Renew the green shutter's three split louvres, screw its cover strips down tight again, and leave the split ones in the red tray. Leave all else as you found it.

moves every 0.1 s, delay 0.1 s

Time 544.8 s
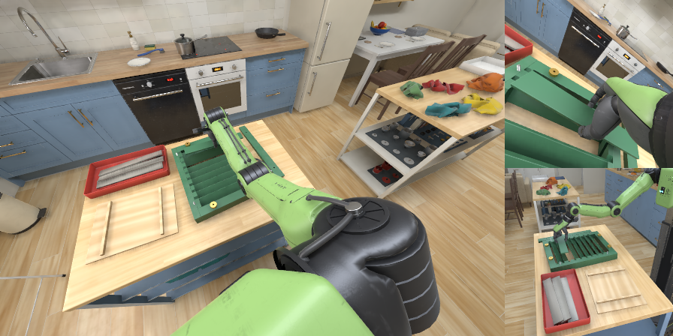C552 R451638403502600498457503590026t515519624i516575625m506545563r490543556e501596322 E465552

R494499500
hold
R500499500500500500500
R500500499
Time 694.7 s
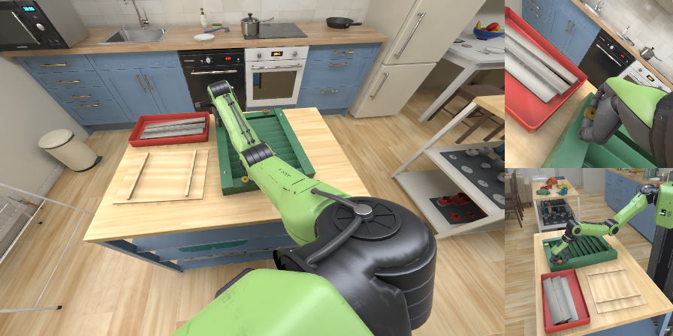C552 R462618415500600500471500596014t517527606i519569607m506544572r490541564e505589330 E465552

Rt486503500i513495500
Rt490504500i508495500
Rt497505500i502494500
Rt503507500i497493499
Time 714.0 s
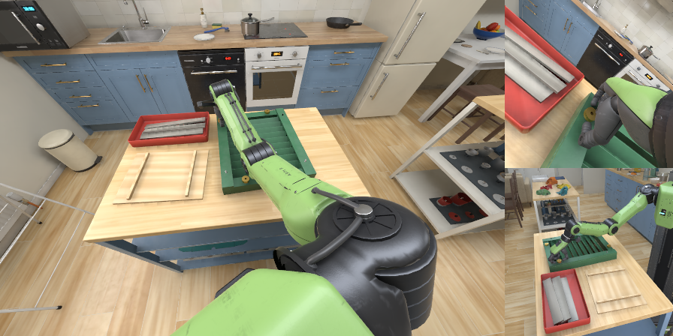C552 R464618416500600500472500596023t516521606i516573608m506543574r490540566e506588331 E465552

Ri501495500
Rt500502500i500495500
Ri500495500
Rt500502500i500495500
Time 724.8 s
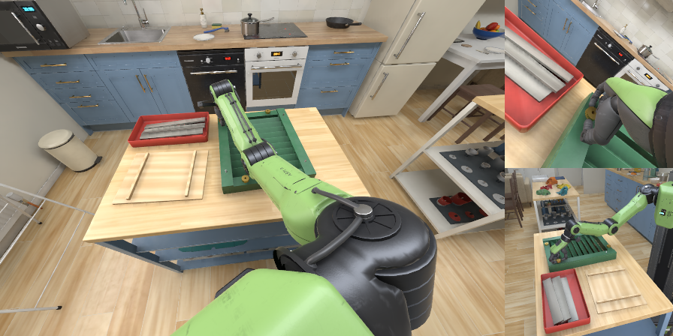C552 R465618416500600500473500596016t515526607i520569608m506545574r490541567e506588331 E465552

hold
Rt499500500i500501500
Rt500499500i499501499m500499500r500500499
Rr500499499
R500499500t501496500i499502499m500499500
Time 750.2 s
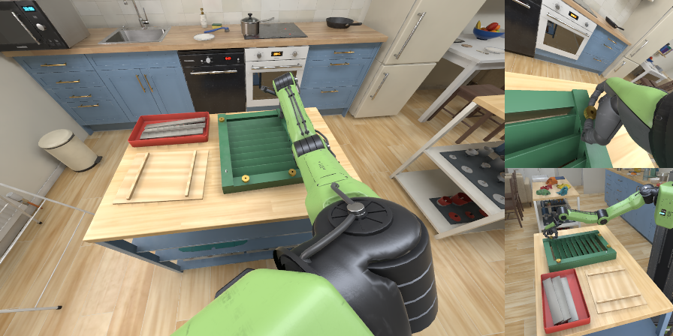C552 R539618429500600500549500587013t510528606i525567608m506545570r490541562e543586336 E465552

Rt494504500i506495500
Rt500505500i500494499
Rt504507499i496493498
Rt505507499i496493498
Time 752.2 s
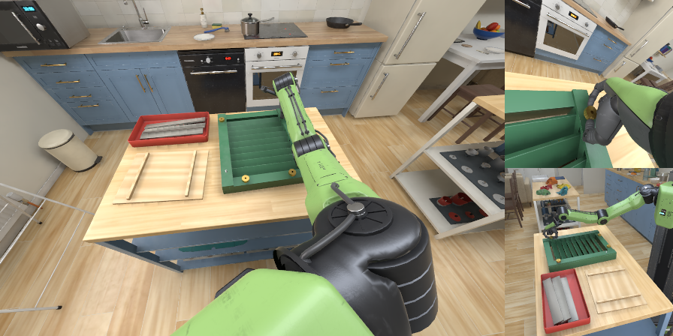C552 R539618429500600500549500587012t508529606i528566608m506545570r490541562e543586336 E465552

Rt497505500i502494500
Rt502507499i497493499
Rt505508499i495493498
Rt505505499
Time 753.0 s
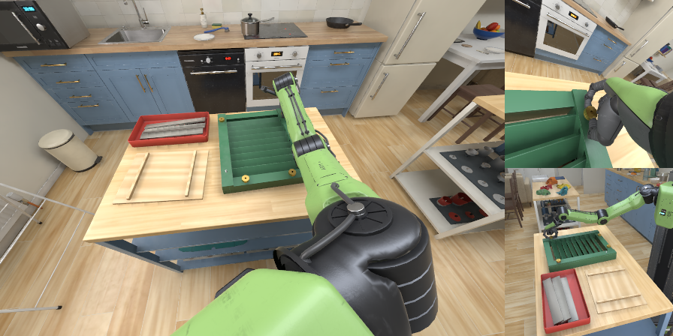C552 R539617429500600500549500587005t508533607i526562608m506545570r490541562e543586336 E465552

Rt508502498
Rt508502497i495495497
Rt507503497i496495497
Rt506503497i497494497
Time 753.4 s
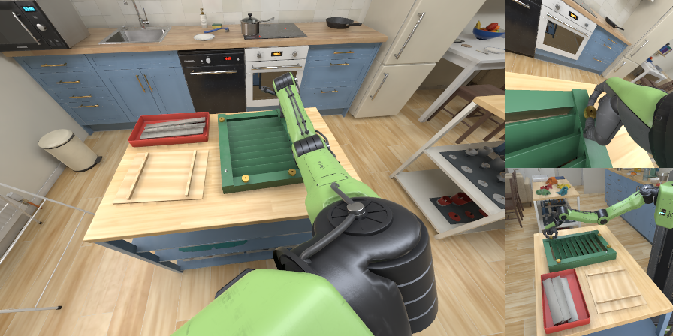C552 R539617429500600500549500587009t515531607i520565609m506545570r490541562e543586336 E465552

Rt502498499i498499499
Rt501497499i499503499
Rt500497499
Rt497498500i504502500
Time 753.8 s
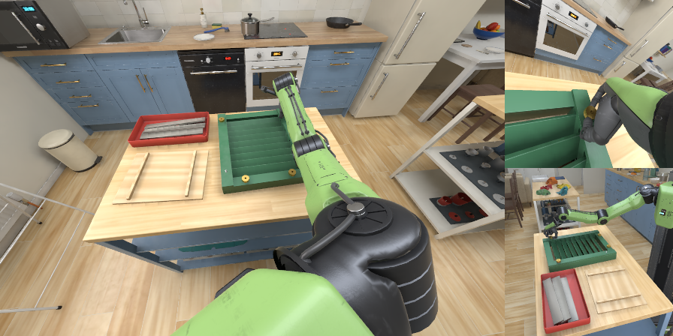C552 R539618429500600500549500587013t517528606i517567608m506545570r490541562e543586336 E465552

Rt492500500i509500500
Rt488502500i511497500
Rt489503500i510496500
Rt494504500i504495500
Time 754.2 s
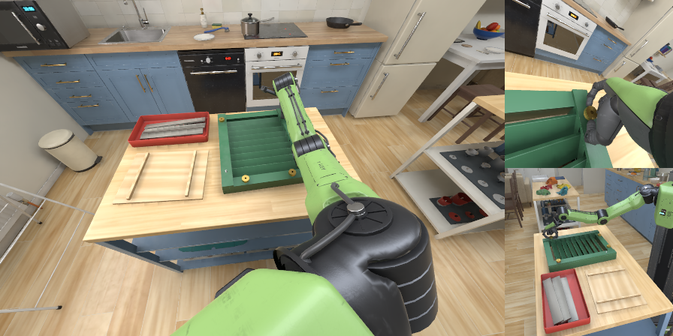C552 R539618429500600500549500587011t506529606i529565608m506545570r490541562e543586336 E465552

Rt501506500i499493499
Rt505508499i496492498
Rt506506499i496494498
hold
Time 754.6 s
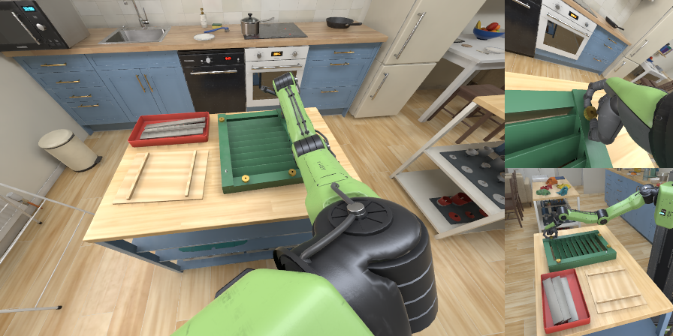C552 R539617429500600500549500587004t506534606i529560608m506545570r490541562e543586336 E465552

Rt505503498i496497498
Rt506503498i496497498
Rt507502498i495497498
Rt507502498i494497498
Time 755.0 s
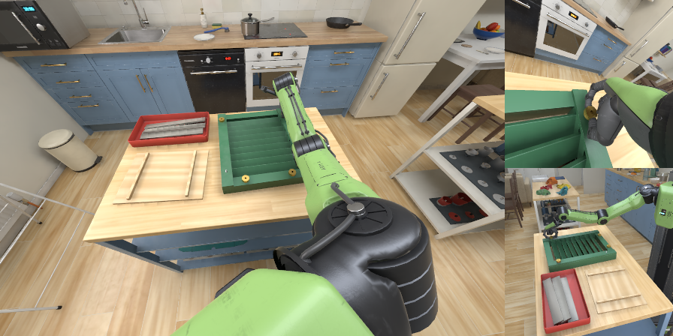C552 R539617429500600500549500587006t509533607i526562608m506545570r490541562e543586336 E465552

Rt508502498i494496498
Rt507502497i495495497
Rt507503497i497494497
Rt503503497
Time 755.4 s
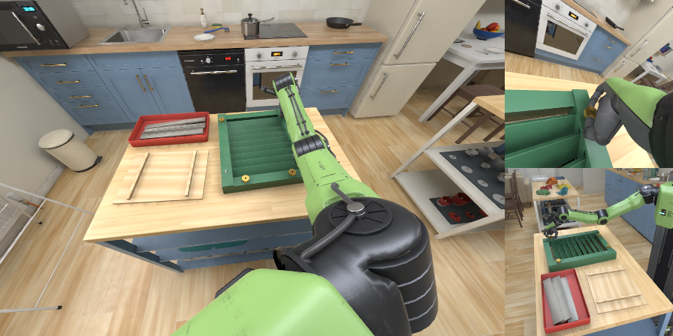C552 R539617429500600500549500587009t516531607i519565608m506545570r490541562e543586336 E465552

Rt502501498i500497498
Rt501498499i500502499
Rt501497500i500504500
hold
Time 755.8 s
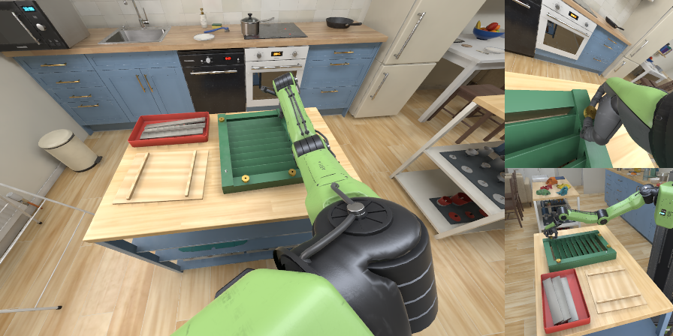C552 R539618429500600500549500587012t518529606i518567608m506545570r490541562e543586336 E465552

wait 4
Rt499498500i499500500m500499503r500499502
Rm500499504r500499504
Rt500501500i500498500m500499504
Rt500505500i500495500
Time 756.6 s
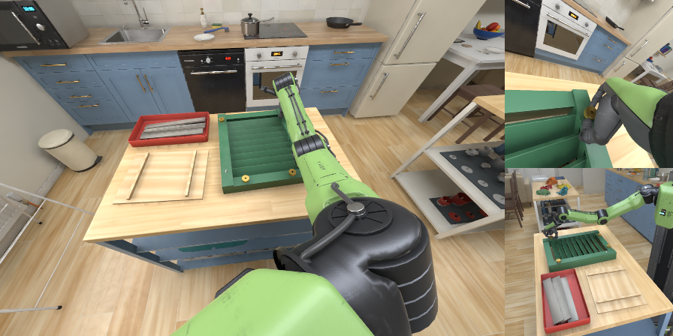C552 R539618429500600500549500587016t517526606i517569608m506544573r490540565e543586336 E465552

Ri501495500
Ri500495500
Rt500498500i500498499
Rt501501499i501496498m500500498r500500498
Rm500500497r500500497
Rt500504498i501496498m500500497
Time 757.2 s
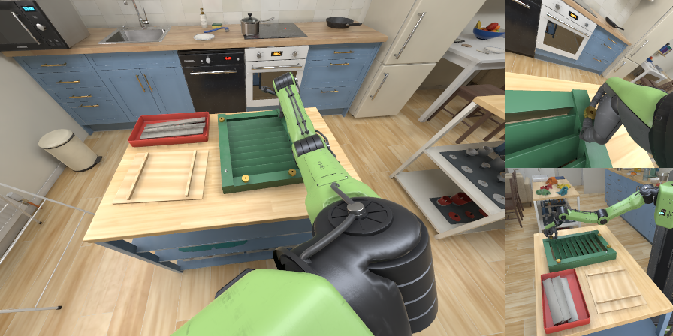C552 R539618429500600500549500587011t518529606i518565608m506543573r490540565e543586336 E465552

Ri501496499m500500497r500500497
Rt500503499m500500497r500500497
Rm500500497
Ri500495498m500500497r500500497
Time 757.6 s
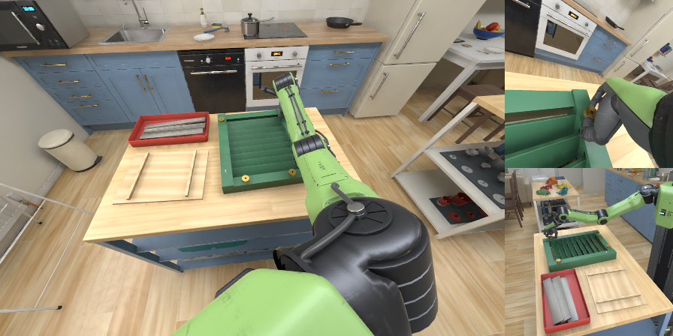C552 R539618429500600500549500587010t518530606i518565608m506544569r490540561e543586336 E465552

Rm500500497
hold
Rm500501498r500501499
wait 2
Rr500501499
hold
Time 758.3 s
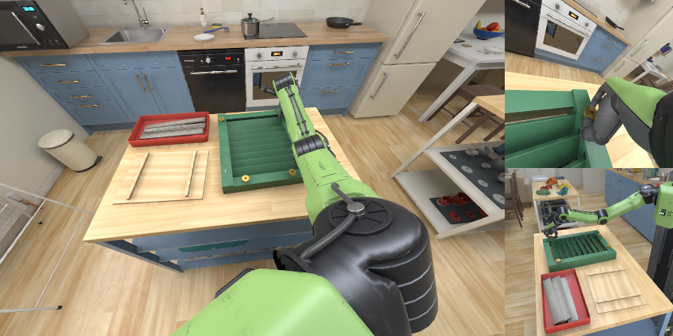C552 R539618429500600500549500587010t518530606i517565608m506545565r490542557e543586336 E465552

hold
Rt500503499i500497499m500500501r500500501
Rt500499500i500503500m500500502r500499502
Rt500497500i501505500m500500503r500499503
Rt496498500i504504500m500500503r500499503
Rt491500500i509500500
Rt487502500i511496500m500500502r500500502
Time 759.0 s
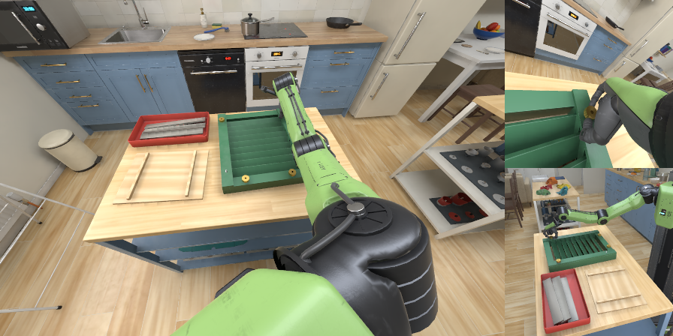C552 R539618429500600500549500587014t513528606i522569608m506544568r490541561e543586336 E465552

Rt489503500i509495500
Rt495504500i504495500m500500502
Rt502506499i499494499r500500501
Rt505508499i496493498
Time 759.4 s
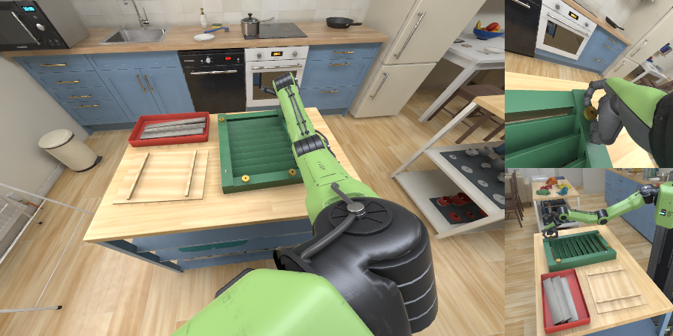C552 R539618429500600500549500587006t504532606i530562608m506544570r490541562e543586336 E465552

Rt505505499i496494498r500500501
Rt505504499m500500501
Rt505503499i496497499r500500501
Rt506502498i496497498
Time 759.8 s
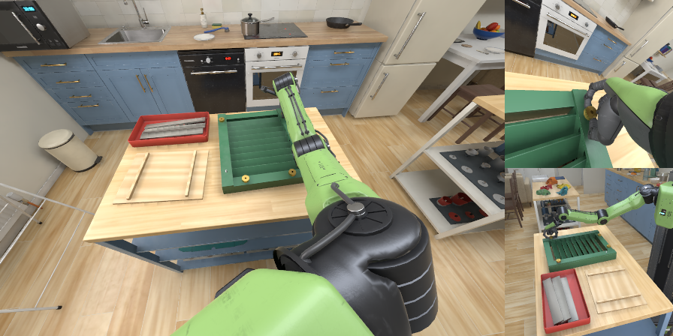C552 R539617429500600500549500587004t507533606i528561608m506544571r490541563e543586336 E465552

Rt507502498i495497498
Rt508502498i495497498
Rt507502498i494496498
Rt507502497i495495497
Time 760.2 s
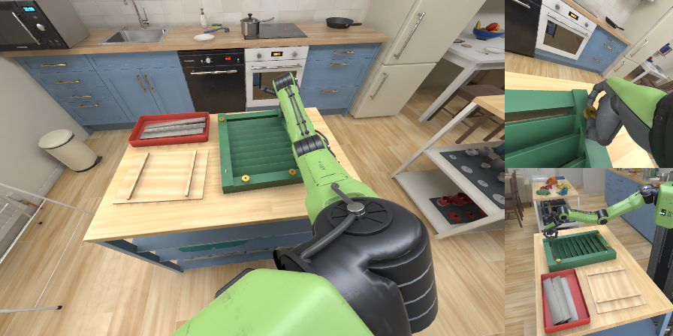C552 R539617429500600500549500587008t513532607i522565609m506544571r490541564e543586336 E465552

Rt506503497
Rt503498499i498500499
Rt502497499i499502499
Rt501496500i500504500
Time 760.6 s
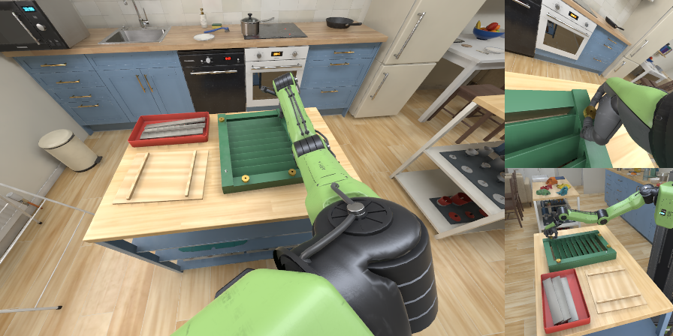C552 R539618429500600500549500587011t517529606i518566608m506544571r490541564e543586336 E465552

Rt498498500i502503500
Rt493499500i507501500
Rt489502500i511498500
Rt488503500i511495500
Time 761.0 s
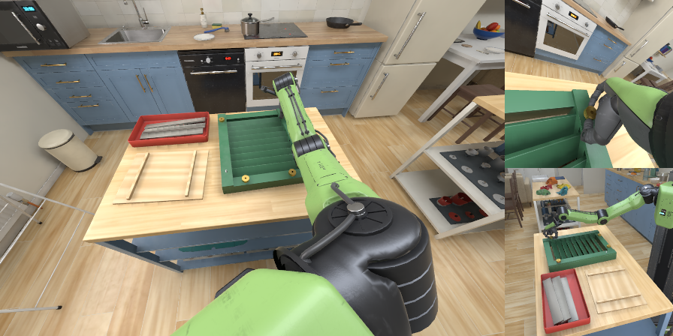C552 R539618429500600500549500587014t511527606i525568608m506544571r490541564e543586336 E465552

Rt492504500i506495500
Rt498505499i500494499
Rt503507499i496493498
Rt505507499i496493498
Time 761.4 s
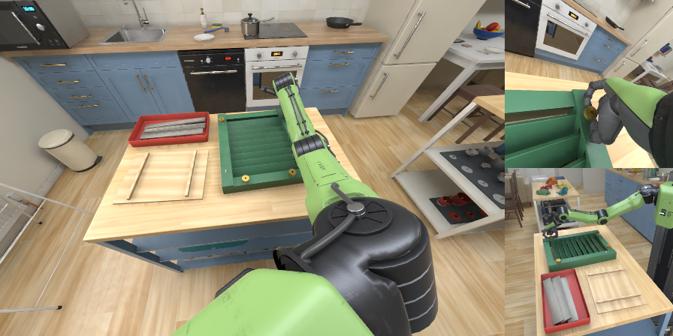C552 R539618429500600500549500587005t505533606i529561607m506544571r490541564e543586336 E465552

Rt505504500i497496499
Rt505503499i497497499
Rt506502498i496497498
Rt506502498i495497498
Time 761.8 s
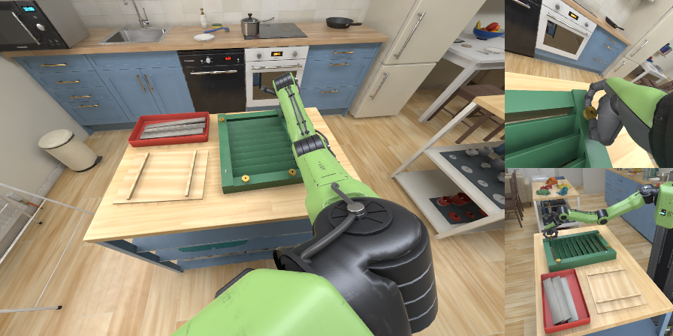C552 R539617429500600500549500587005t507534606i527561608m506544571r490541564e543586336 E465552

Rt508502498i495497498
Rt508502498i495497498
Rt508502498i495496498
Rt507503498i496495498
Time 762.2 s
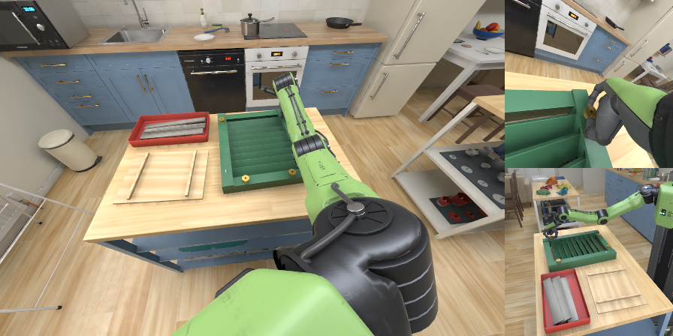C552 R539617429500600500549500587008t514532607i521565609m506544571r490541564e543586336 E465552

hold
Rt502498499i498501499
Rt501496499i499504499
Rt500497499i501504499
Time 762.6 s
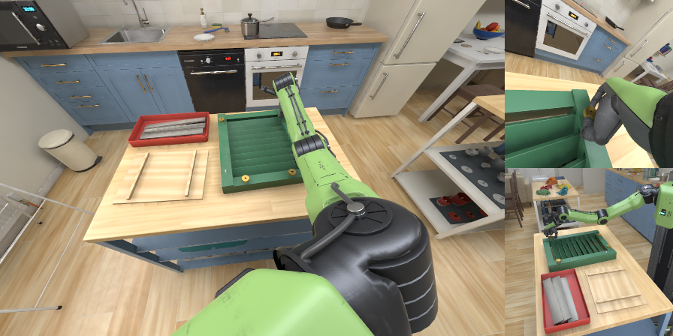C552 R539618429500600500549500587012t517529606i517567608m506544571r490541564e543586336 E465552

Rt495498500i505502500
Rt490501500i509499500
Rt487502500i511496500
Rt491504500i509495500
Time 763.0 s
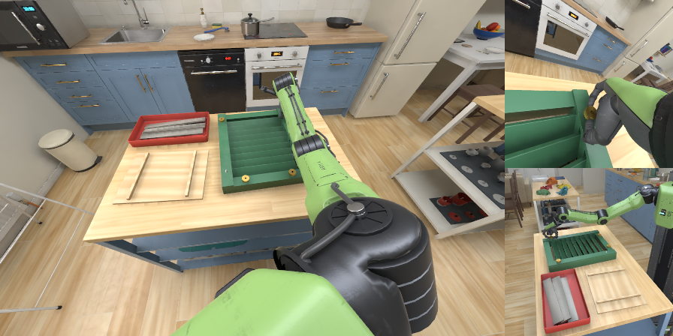C552 R539618429500600500549500587013t508528606i527567608m506544571r490541564e543586336 E465552

Rt497505500i504494500
Rt502507499i498493499
Rt504507499i495493499
Rt505505499
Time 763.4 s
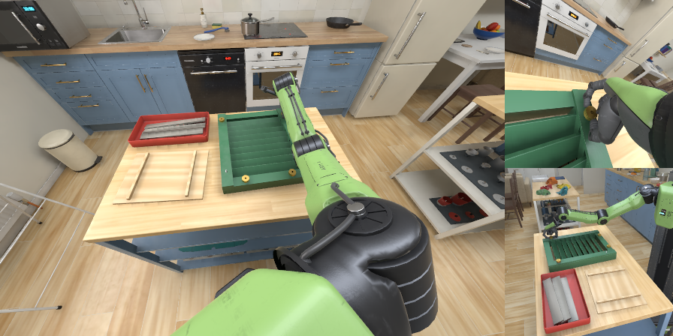C552 R539617429500600500549500587004t505534606i529560608m506544571r490541564e543586336 E465552

Rt505503499
Rt506503499i497497498
Rt506502499i495497498
Rt507502498i495498498
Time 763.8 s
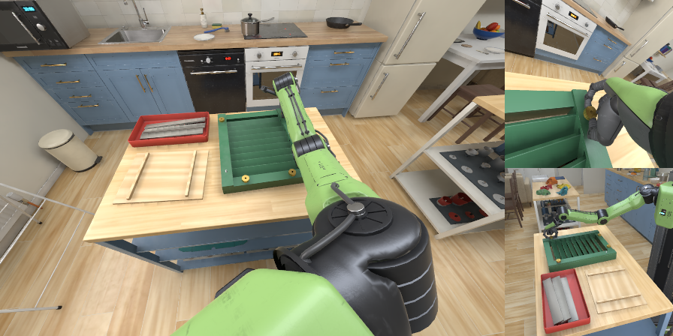C552 R539617429500600500549500587005t508533607i527562609m506544571r490541564e543586336 E465552

Rt507502498i494497498
Rt508502497i495496497
Rt507503497i495495497
hold
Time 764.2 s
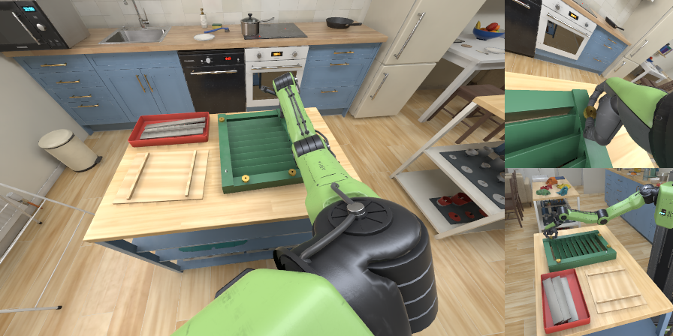C552 R539617429500600500549500587008t515532607i519565608m506544571r490541564e543586336 E465552

Rt502498499i498500499
Rt502497500i500503500
Rt501496500i500504500
Rt497498500i503503500
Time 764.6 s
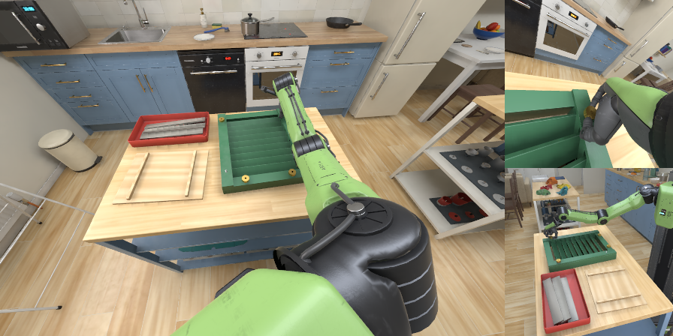C552 R539618429500600500549500587013t518528606i518568608m506544571r490541564e543586336 E465552

Rt492500500i508500500
Rt488502500i512497500
Rt489503500i511495500
Rt494504499i505495499
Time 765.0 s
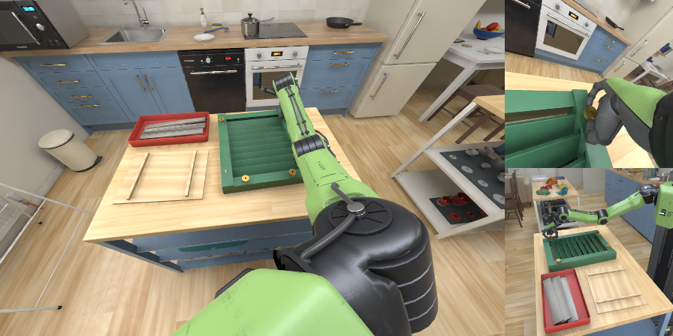C552 R539618429500600500549500587012t506529606i530566608m506544571r490541564e543586336 E465552

Rt500506499i499494499
Rt504507499i496493498
Rt505506500i496494499
Ri497496499
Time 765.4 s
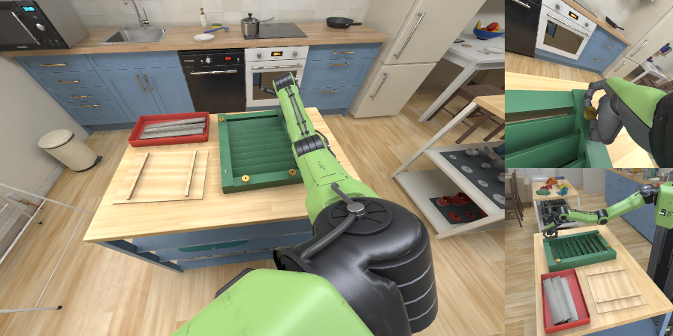C552 R539617429500600500549500587004t506534606i529560608m506544571r490541564e543586336 E465552

Rt505503499i497497499
Rt506502498i496497498
Rt507502498i495497498
Rt507502498i494497498
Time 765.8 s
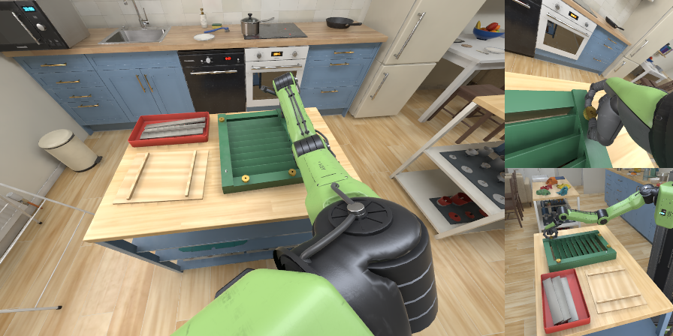C552 R539617429500600500549500587005t509533607i526562608m506544571r490541564e543586336 E465552

Rt508502498i494497498
Rt508502498i495496498
Ri497495497
Rt503498499i497499499
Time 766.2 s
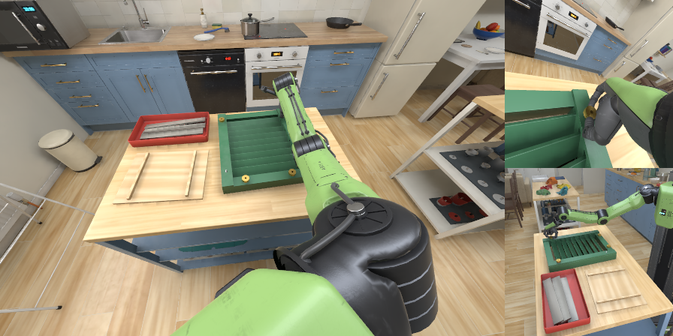C552 R539617429500600500549500587009t516531607i519565608m506544571r490541564e543586336 E465552

Rt502498499i499502499
Rt501497499i499504500
Rt500497500i502503500
Rt494499500i506501500
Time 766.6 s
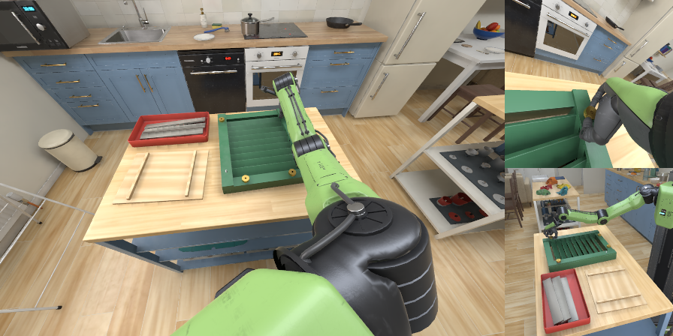C552 R539618429500600500549500587014t518528606i518568608m506544571r490541564e543586336 E465552

Rt489501500i510498500
Rt487503500i511496500
Rt492504500i508495500
Rt498505499i502494499
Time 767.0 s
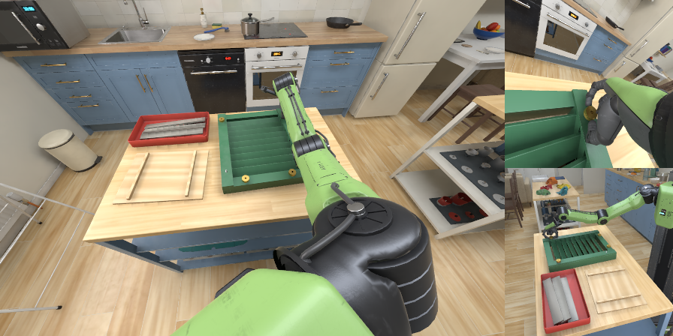C552 R539618429500600500549500587010t504530606i530565608m506544571r490541564e543586336 E465552

Rt503507499i497493499
Rt504507499i495493498
Rt505504500
Rt505503499i497497498
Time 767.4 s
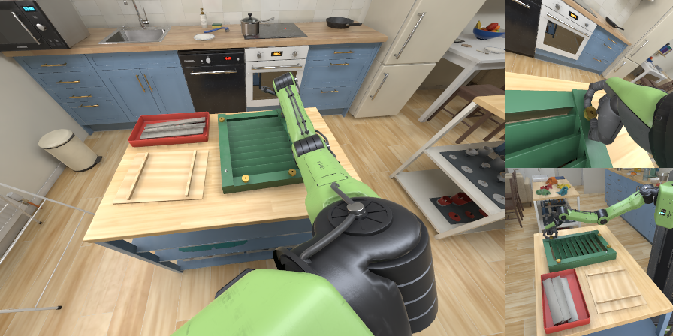C552 R539617429500600500549500587004t506534606i528560608m506544571r490541564e543586336 E465552

Rt506503498i497497498
Rt506503498i495497498
Rt507502498i494497498
Rt508502498i494497498
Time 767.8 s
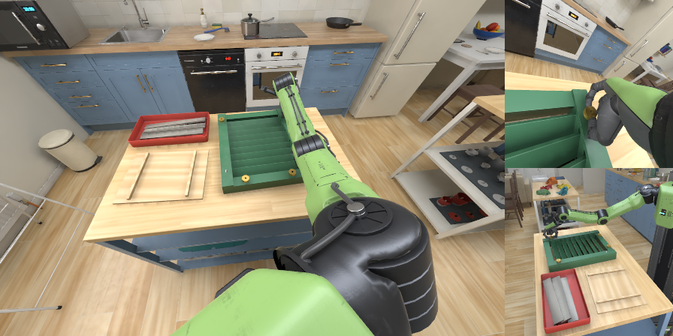C552 R539617429500600500549500587006t510533607i524563608m506544571r490541564e543586336 E465552

Rt508502498i495496498
Rt507503498i496495498
hold
Rt502498499i498500499
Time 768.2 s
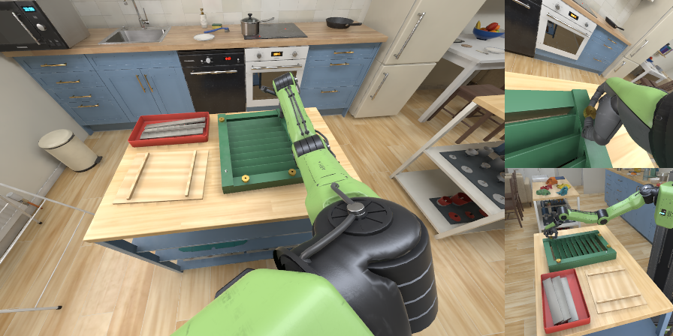C552 R539617429500600500549500587009t517531607i518565608m506544571r490541564e543586336 E465552

Rt501497499i499504499
Rt501497499i501504499
Rt496498500i504503500
Rt491500500i509499500
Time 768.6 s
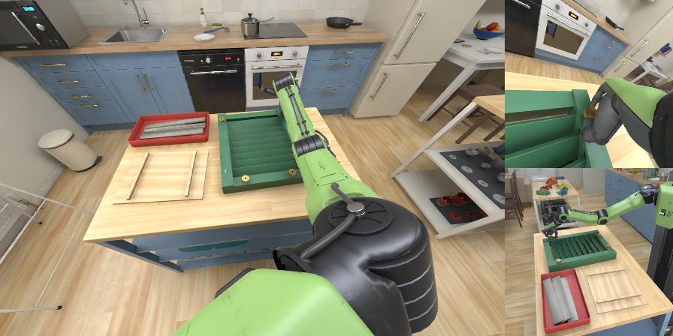C552 R539618429500600500549500587014t517527606i519569608m506544571r490541564e543586336 E465552

Rt487502500i511496500
Rt489503500i510495500
Rt495504500i504495500
Rt502506499i499494499
